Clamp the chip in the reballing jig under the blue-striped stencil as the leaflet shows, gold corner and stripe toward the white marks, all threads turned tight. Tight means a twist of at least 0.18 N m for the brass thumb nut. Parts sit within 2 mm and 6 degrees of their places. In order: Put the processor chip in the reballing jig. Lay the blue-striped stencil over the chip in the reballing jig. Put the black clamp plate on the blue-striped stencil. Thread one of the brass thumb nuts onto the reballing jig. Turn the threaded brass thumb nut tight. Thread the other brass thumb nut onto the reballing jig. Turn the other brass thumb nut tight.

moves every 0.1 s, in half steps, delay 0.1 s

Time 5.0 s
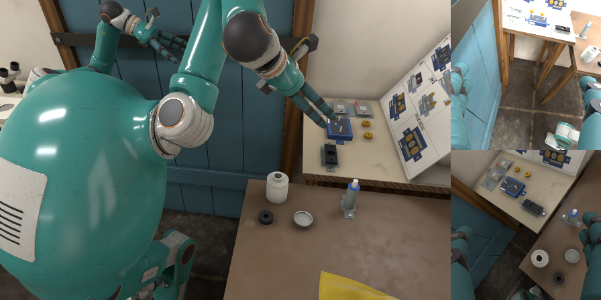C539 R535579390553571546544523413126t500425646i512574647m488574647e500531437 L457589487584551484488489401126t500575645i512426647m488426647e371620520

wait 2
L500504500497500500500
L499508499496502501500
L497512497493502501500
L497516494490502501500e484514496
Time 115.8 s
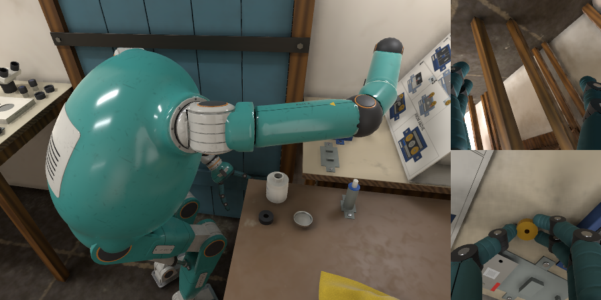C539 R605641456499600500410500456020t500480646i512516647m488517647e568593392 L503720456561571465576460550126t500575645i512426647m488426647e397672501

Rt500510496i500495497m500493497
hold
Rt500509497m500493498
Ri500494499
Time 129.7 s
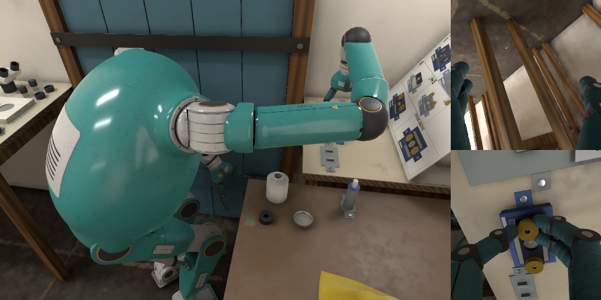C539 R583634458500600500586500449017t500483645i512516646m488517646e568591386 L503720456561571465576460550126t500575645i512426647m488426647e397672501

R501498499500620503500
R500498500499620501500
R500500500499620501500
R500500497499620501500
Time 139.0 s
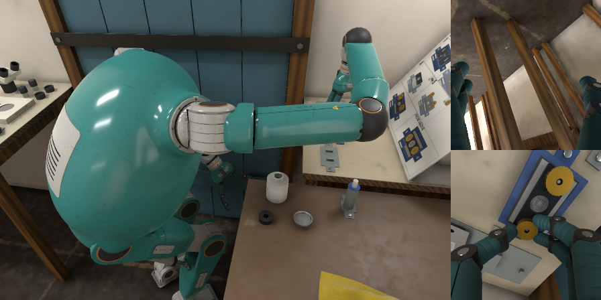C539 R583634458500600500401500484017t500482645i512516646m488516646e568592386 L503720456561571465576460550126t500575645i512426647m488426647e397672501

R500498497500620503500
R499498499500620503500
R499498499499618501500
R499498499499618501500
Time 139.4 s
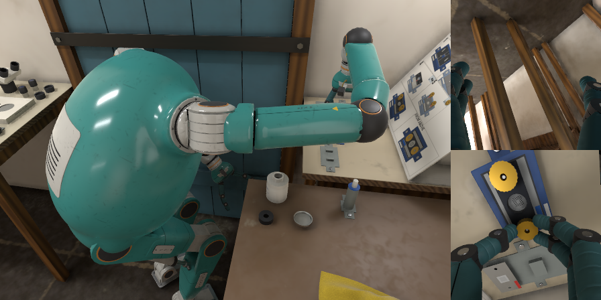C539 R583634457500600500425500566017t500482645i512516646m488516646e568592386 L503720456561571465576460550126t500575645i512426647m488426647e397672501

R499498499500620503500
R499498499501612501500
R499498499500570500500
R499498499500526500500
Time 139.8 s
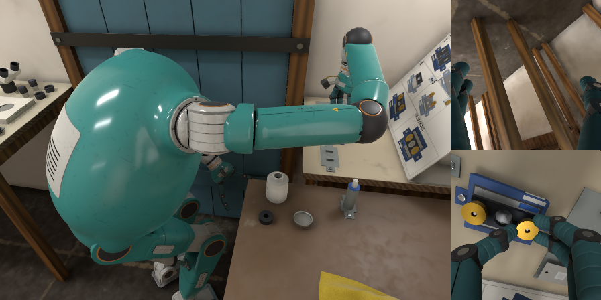C539 R583634457500600500489500599017t500482645i512516646m488516646e568593386 L503720456561571465576460550126t500575645i512426647m488426647e397672501

Rt500509497i500494498m500493498e500492497
Rt500507498i500495499m500495498
Rm500494498
Rt500505498i500496499m500495498
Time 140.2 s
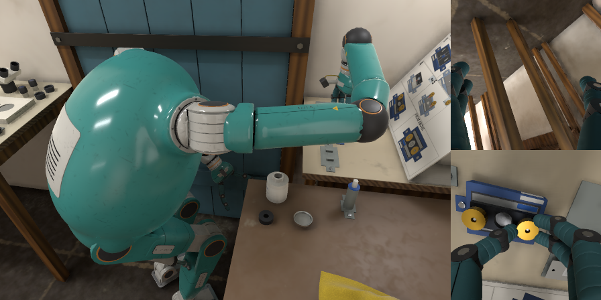C539 R583634457500600500491500600018t500482645i512517647m488517647e568592385 L503720456561571465577460550126t500575645i512426647m488426647e397672501

Rt500502499i500498499m500498499
R499498501500494500500t500499500i500501500m500501500
R499498501500482500500t500498500i500502500m500502500
R500500500500466500500t500497500i500503500m500503500
R500500500500440500500
R500502500500416500500m500503500
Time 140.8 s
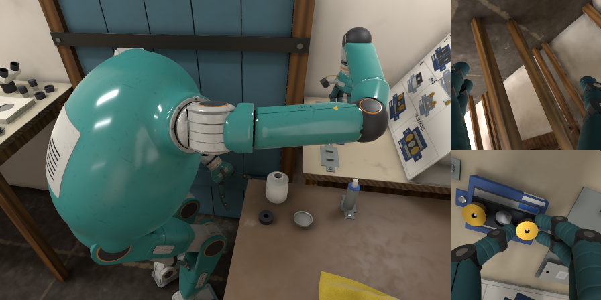C539 R583634457500600500473500596023t500479645i512519647m488520647e568592385 L503720456561571465576460550126t500575645i512426647m488426647e397672501

R501500501500400497500t500499500i500501500
R503500500500394497500i500501500m500501500
R501500501501390499500t500499500
R501502501500388500500
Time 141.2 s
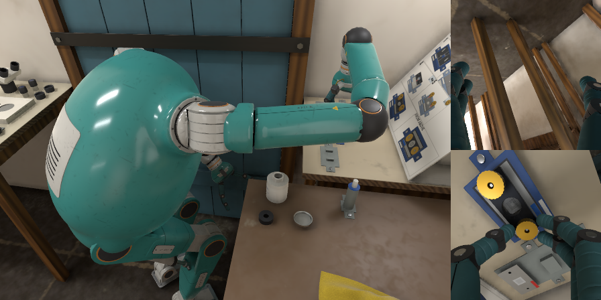C539 R583634457500600500415500552026t500478645i512521647m488522647e568592386 L503720456561571465576460550126t500575645i512426647m488426647e397672501

R501500501500388497500
R499500501500388497500
R499500501500388497500
R499500501501388499500
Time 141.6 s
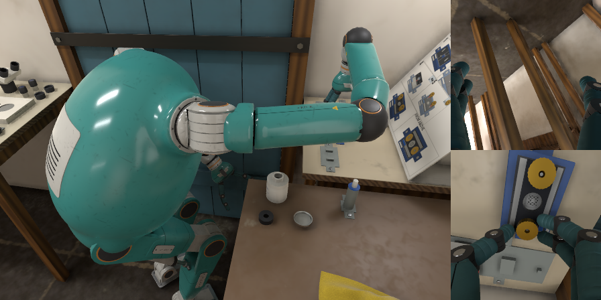C539 R583634458500600500404500472027t500478645i512521647m488522647e568592386 L503720456561571465576460550126t500575645i512426647m488426647e397672501

R499500501501388499500
R500500500500388497500
R500500500500388497500
R499500501499388499500
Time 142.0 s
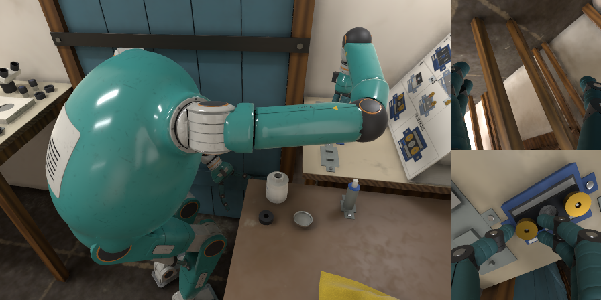C539 R583634458500600500456500410027t500478645i512521647m488522647e568592386 L503720456561571465576460550126t500575645i512426647m488426647e397672501

R499500501499388499500
R500500500501388499500
R499500499501388499500
R499500499501388499500e500492494
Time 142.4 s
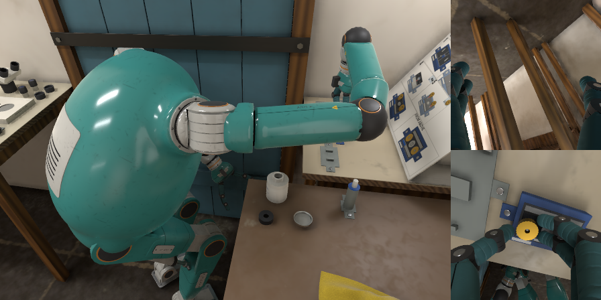C539 R583634458500600500536500407027t500477645i512521647m488522647e568592386 L503720456561571465576460550126t500575645i512426647m488426647e397672501

R499500499500388497500
R499500499500390497500
R499500499500390500500
R500500500500388500500
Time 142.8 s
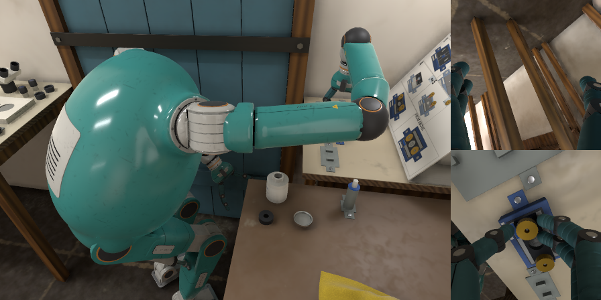C539 R583634458500600500593500463027t500477645i512521647m488522647e568591386 L503720456561571465576460550126t500575645i512426647m488426647e397672501

R500500500500388497500
R500500497500388497500
R500500497501388499500
R501500499500388500500
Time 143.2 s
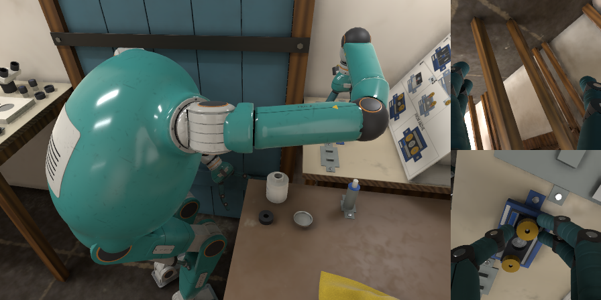C539 R583634457500600500590500544027t500477645i512521647m488522647e568591385 L503720456561571465576460550126t500575645i512426647m488426647e397672501

R501500499500388497500
R500500500500396497500
R500500500500434500500
hold
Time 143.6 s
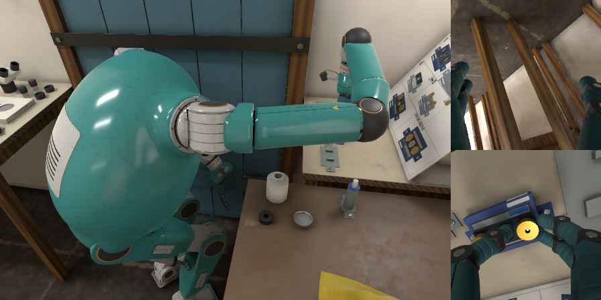C539 R583634457500600500534500594027t500477645i512521647m488522647e568591385 L503720456561571465576460550126t500575645i512426647m488426647e397672501

R500500500500496500500
R500500500
hold
Rt500504500i500495500m500495500
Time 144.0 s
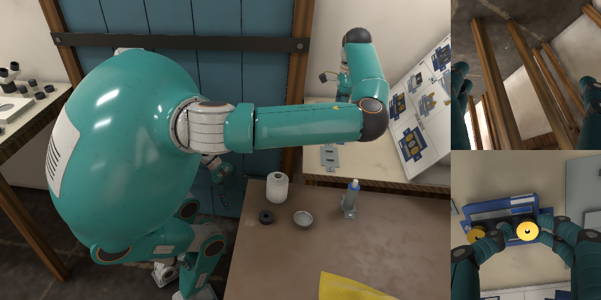C539 R583634457500600500530500596027t500477645i512521647m488522647e568591385 L503720456561571465576460550126t500575645i512426647m488426647e397672501

R500500500500506500500t500505500m500494500
R500500500500514500500i500494500m500494500
R500500500500528500500t500505500i500494500m500497500
R500500500500544500500t500502499i500498499m500497499
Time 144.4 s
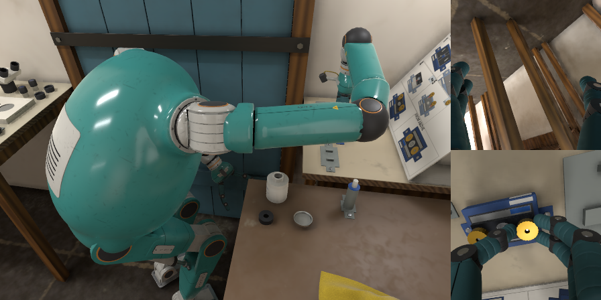C539 R583634457500600500540500592019t500481646i512516647m488518648e568591385 L503720456561571465576460550126t500575645i512426647m488426647e397672501

R500500500499564501500t500506497i500496497m500494497
R500500500500584503500t500510495i500492496m500491496
R500500500500602503500t500511496m500491497
R500500500500614500500e500494497
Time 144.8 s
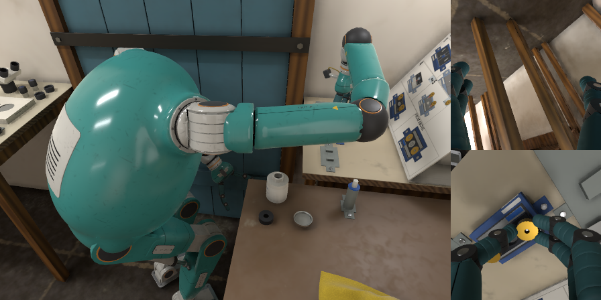C539 R583634457499600500584501554017t500482645i512516646m488516646e568592385 L503720456561571465576460550126t500575645i512426647m488426647e397672501

R500498500499620501500t500510497
R500498500500620503500
R501500501500620503500
R501500501499620501500
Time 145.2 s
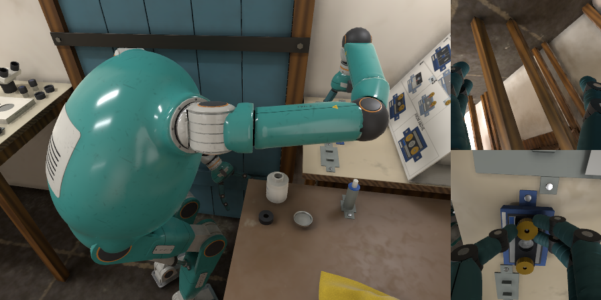C539 R583634458499600500595501469017t500482645i512516646m488516646e568591386 L503720456561571465576460550126t500575645i512426647m488426647e397672501

R500498500499620501500
R500498500500620500500
R501500499500620500500
R503500500500620503500
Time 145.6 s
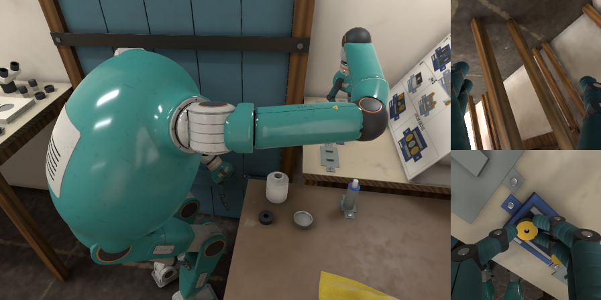C539 R583634458500600500536500407017t500482645i512516646m488516647e568592386 L503720456561571465576460550126t500575645i512426647m488426647e397672501

R503500500500620503500
R501498499499620501500
R501498499499620501500
R501500499499620501500
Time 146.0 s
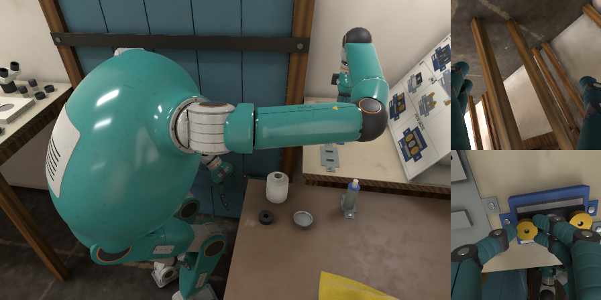C539 R583634458500600500450500413017t500482645i512515646m488516647e568592386 L503720456561571465576460550126t500575645i512426647m488426647e397672501

R501500499501620501500e500494497
R501498499501620501500
R501498499499620501500
R501500499499620501500
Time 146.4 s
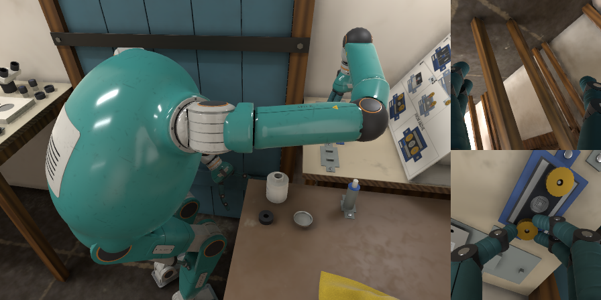C539 R583634457500600500401500484017t500482645i512516646m488516647e568592386 L503720456560571465577460550126t500575645i512426647m488426647e397672501

R500498497500620503500
R500498497500620503500
R499500499500620503500
R499498499499620501500
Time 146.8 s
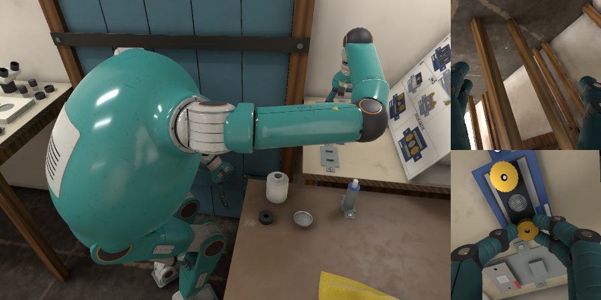C539 R583634457500600500425499566017t500482645i512516646m488517647e568592386 L503720456561571465576460550126t500575645i512426647m488426647e397672501

R499498499499620501500
R500498500499612501500
R500498500501570501500
R500498500501526501500
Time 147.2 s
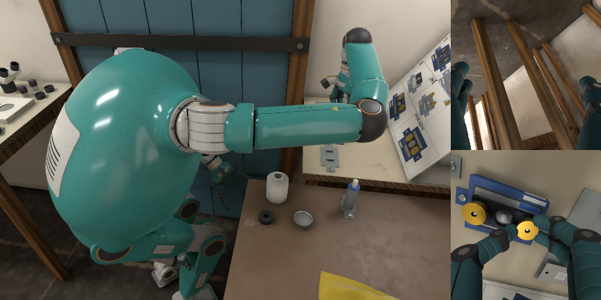C539 R583634457500600500489500599017t500482645i512516646m488517647e568593386 L503720456561571465576460550126t500575645i512426647m488426647e397672501

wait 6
Rt500510496i500493498
hold
hold
Rt500505498i500496499m500496498
R500498500500494500500t500499500i500500499m500499500
R500498500500482497500t500498500i500501500m500501500
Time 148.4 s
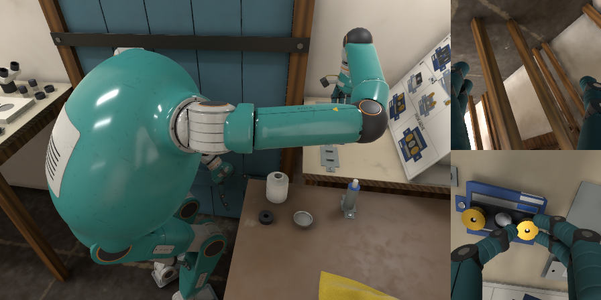C539 R583634457499600500491500600018t500482645i512517647m488517647e568593386 L503720456561571465576460550126t500575645i512426647m488426647e397672501

R500498500500466497500t500498500i500503500m500503500
R501498499500440500500t500497500i500504500m500504500
R501500499500416500500i500503500
R501500501500402500500
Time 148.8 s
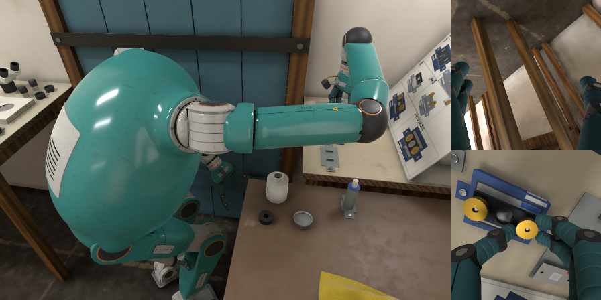C539 R583634457500600500458500591025t500479645i512520647m488520647e568592386 L503720456561571465576460550126t500575645i512426647m488426647e397672501

R501500501500394497500m500501500
R500500503500388497500
R500502500500388497500
R500500500500388500500
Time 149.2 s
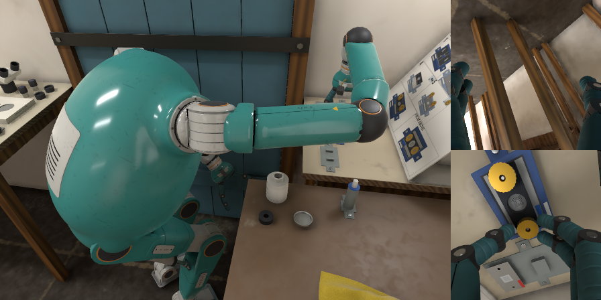C539 R584634457500600500406500533027t500478646i512521647m488521647e568592386 L503720456561571465576460550126t500575645i512426647m488426647e397672501

R501500501500388500500e500492500
R500500503501388499500
R499500501500388497500
R499500501500388497500
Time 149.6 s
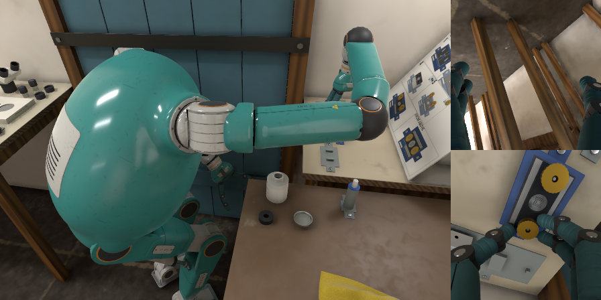C539 R584634458499600500412500453027t500478646i512521647m488522647e568591386 L503720456561571465576460550126t500575645i512426647m488426647e397672501

R499500501501388499500
R500500500501390499500
R500500500500390497500
R499500499500388497500
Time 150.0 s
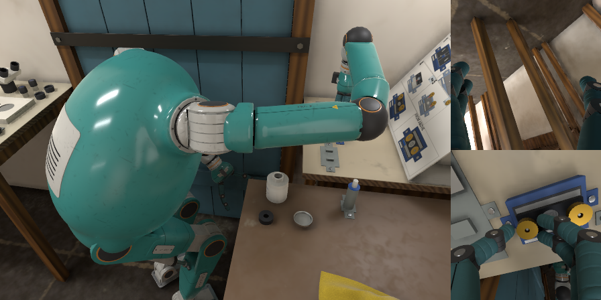C539 R583634458500600500474500403027t500478646i512521647m488522647e568591386 L503720456561571465576460550126t500575645i512426647m488426647e397672501

R497500500500388497500
R499500499500388500500
R500500500500388500500
R500500500501388499500
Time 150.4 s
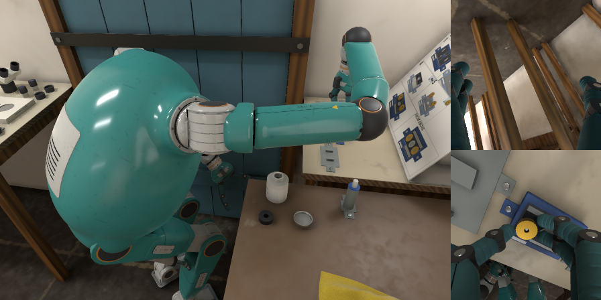C539 R583634458499600500554500416027t500478646i512521647m488522647e568591386 L503720456561571465576460550126t500575645i512426647m488426647e397672501

R499500499500388497500
R499500499500388497500
R499500499501388499500
R501500499501388499500
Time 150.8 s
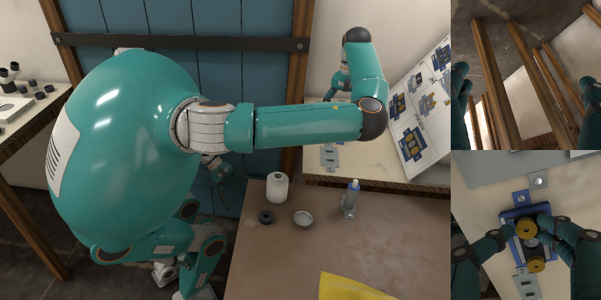C539 R583634458500600500599500483027t500478646i512521647m488522647e568592386 L503720456561571465576460550126t500575645i512426647m488426647e397672501

R501500499500388497500
R500500500500390497500
R499500499499390499500e500492500
R501500499500388500500
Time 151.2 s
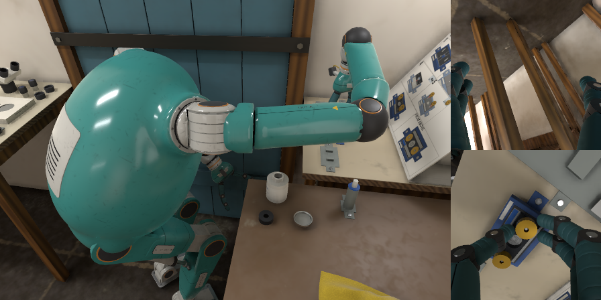C539 R583634457500600500579500561027t500478646i512521647m488522647e568591385 L503720456561571465576460550126t500575645i512426647m488426647e397672501

R501500499501396499500
R500500500501434499500
R500500500500474500500
hold
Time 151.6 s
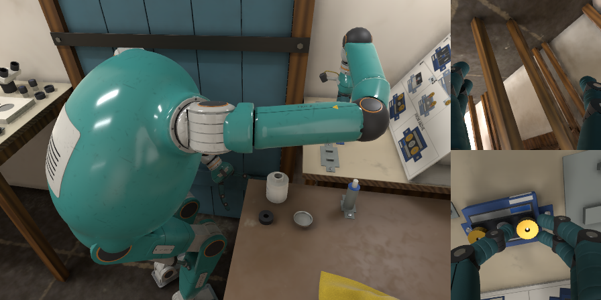C539 R583634457500600500531500595027t500478645i512521647m488522647e568591385 L503720456561571465576460550126t500575645i512426647m488426647e397672501

hold
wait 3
R499502501
hold
hold
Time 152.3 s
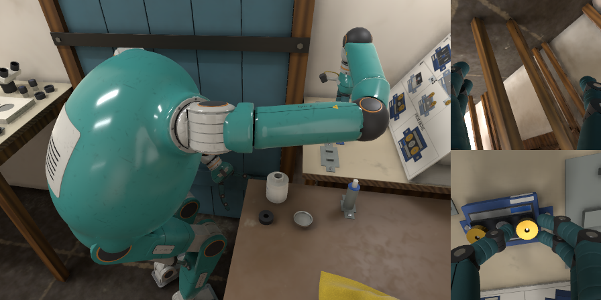C539 R583634457499600500530500595027t500478645i512521647m488522647e568591385 L503720456561571465576460550126t500575645i512426647m488426647e397672501

hold
R501500499500506500500t500505500i500495500m500494499
R500500500500514500500
R500500500500528500500t500505500i500495500m500494500
R500500500500544500500t500500499i500498500m500495500
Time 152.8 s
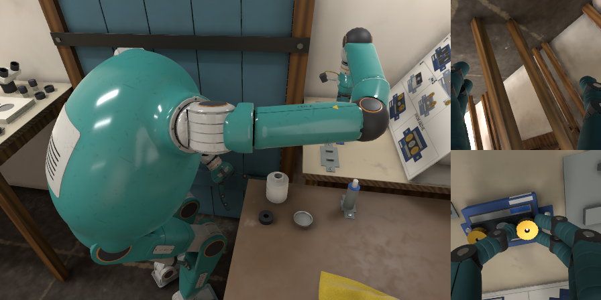C539 R583634457500600500540500591019t500481646i512517647m488517647e568591385 L503720456561571465576460550126t500575645i512426647m488426647e397672501

R500500500499566501500t500505498i500496499m500496499
R500500500499586501500t500511496i500493497m500493497
R499500499499602501500t500515495i500490496m500490496
R499500499501612501500
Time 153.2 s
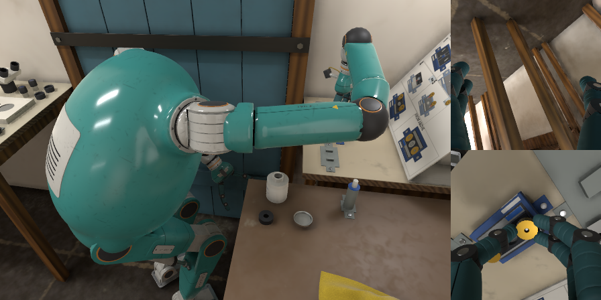C539 R583634457500600500585500552017t500482645i512516646m488516647e568591385 L503720456561571465576460550126t500575645i512426647m488426647e397672501

R500498500501618501500i500489496m500490496
R501498501499620501500
R501500501499620501500t500514494
R501498501499620501500
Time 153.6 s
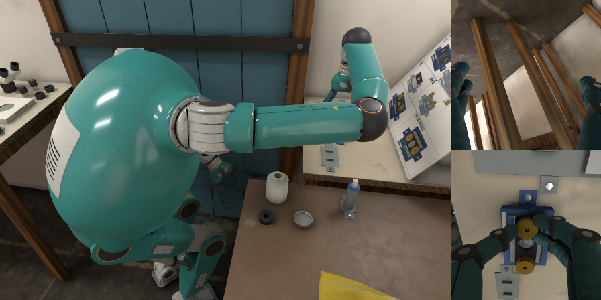C539 R583634457500600500595500468016t500482645i512516646m488515646e568592386 L503720456561571465576460550126t500575645i512426647m488426647e397672501

R501498501500620503500e500494500
R503498500501620501500
R503498500500620500500
R503498500499620501500
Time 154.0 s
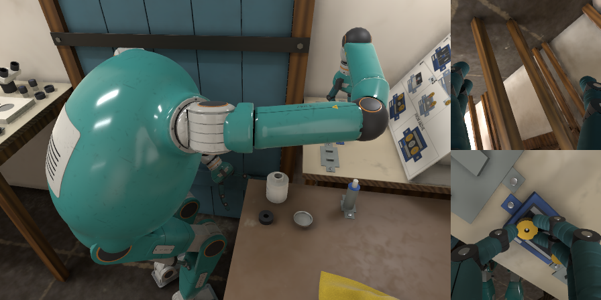C539 R583634458500600500535500406016t500482645i512516646m488515646e568591386 L503720456561571465576460550126t500575645i512426647m488426647e397672501

R503498500500620503500
R501498499501620501500
R503498497499620501500
R503498497499620501500
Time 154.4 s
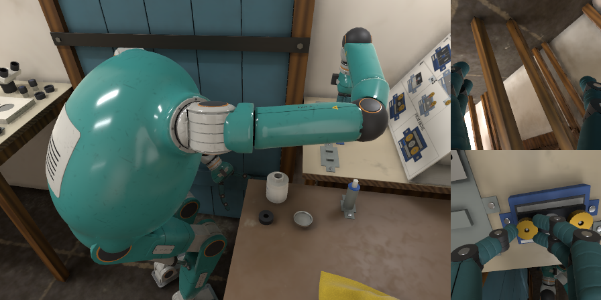C539 R583634458500600500450500413016t500482645i512516646m488515646e568592386 L503720456561571465576460550126t500575645i512426647m488426647e397672501

R503498497499620501500
R503498497500616503500
R501498496500598503500
R500498497500580500500
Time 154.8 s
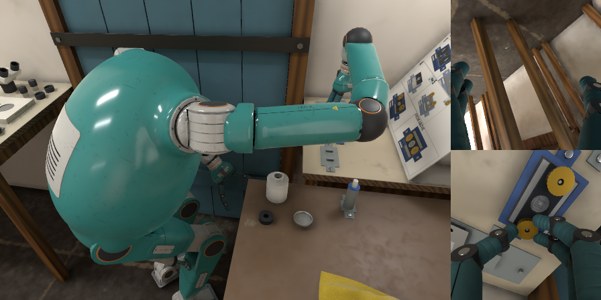C539 R583634458499600500403499477016t500483645i512516646m488516646e568592386 L503720456561571465576460550126t500575645i512426647m488426647e397672501

R500498497500572500500
R500498497499570501500
R500498497499568501500
R500498497499564501500e500492500
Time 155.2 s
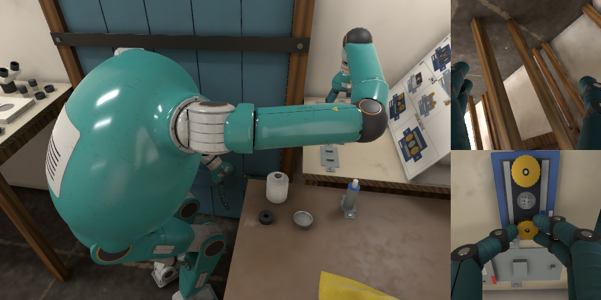C539 R584634457500600500404500529016t500483645i512516646m488516646e568592386 L503720456561571465576460550126t500575645i512426647m488426647e397672501

R500498497501550501500
R500500500500482500500
hold
hold
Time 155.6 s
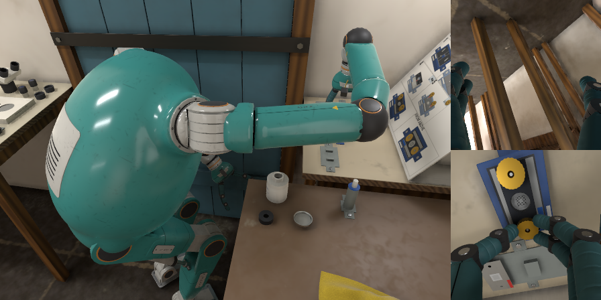C539 R584634457500600500406500533016t500483645i512516646m488516646e568592386 L503720456561571465577460550126t500575645i512426647m488426647e397672501

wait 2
Rt500517493i500487495m500487495
R499500499501500499500t500525487i500480491m500480491
R499500499501502499500t500528485i500477490m500478490
R499498499500504500500t500528485
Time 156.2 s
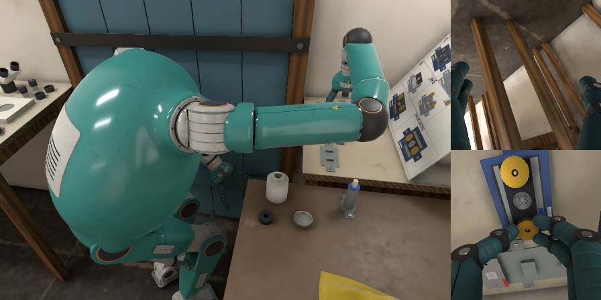C539 R584634458500600501406500533015t500484645i512516646m488515646e568592385 L503720456561571465576460550126t500575645i512426647m488426647e397672501

R499498499500506500500t500528485
R499498499500510500500
R499498499500518500500
R499498499500524500500
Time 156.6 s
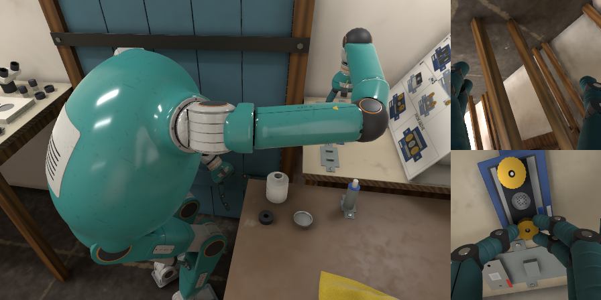C539 R584634457500600500409500541015t500484645i512516646m488515646e568592386 L503720456561571465576460550126t500575645i512426647m488426647e397672501

R499498499500528500500
R499498499500530500500
R499498499500530500500
R499498499500530500500
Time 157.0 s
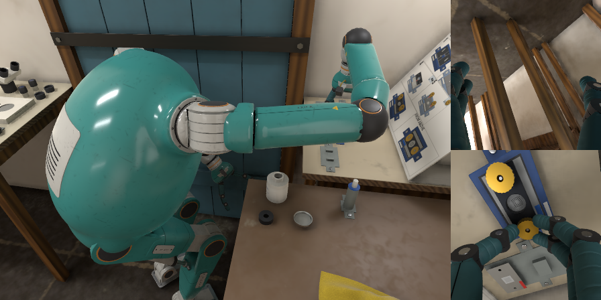C539 R584634457501600500419500559015t500484645i512516646m488515646e568592385 L503720456561571465576460550126t500575645i512426647m488426647e397672501

R499496499500530500500
R499496499500528500500
R499498499500522500500
R499498499500516500500
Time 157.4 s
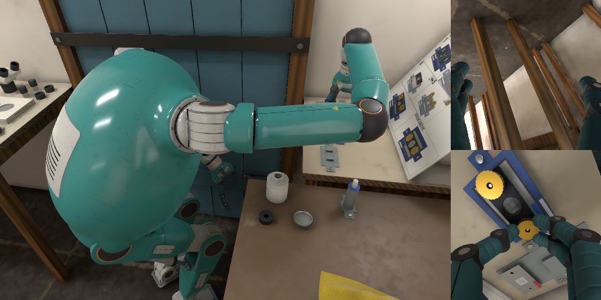C539 R584634457501600500431500573015t500484645i512516646m488515646e568592385 L503720456561571465576460550126t500575645i512426647m488426647e397672501

R499498499500512500500
R500498500500510500500
R500498500500510500500
R500498500500512500500
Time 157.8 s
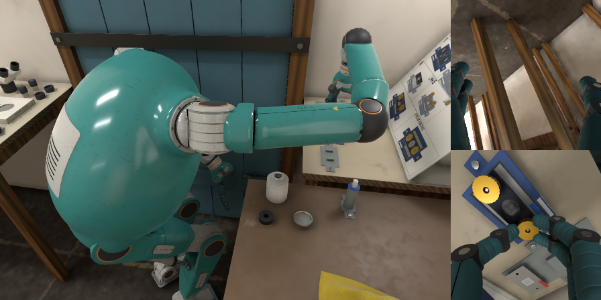C539 R583634457501600500437500577015t500484645i512515646m488516646e568592385 L503720456561571465576460550126t500575645i512426647m488426647e397672501

R500498500500520500500
R503498500500526500500i500479491m500476489
R503498500500528500500
R503498500500528500500
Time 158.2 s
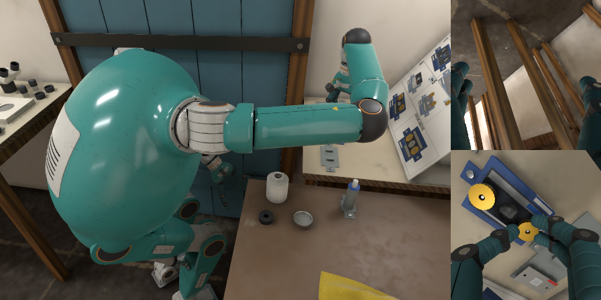C539 R583634457500600500450501586014t500484645i512513646m488517646e568592385 L503720456561571465576460550126t500575645i512426647m488426647e397672501

R504498501500518500500
R504498501i500482491m500475488
R504498501501504499500
hold
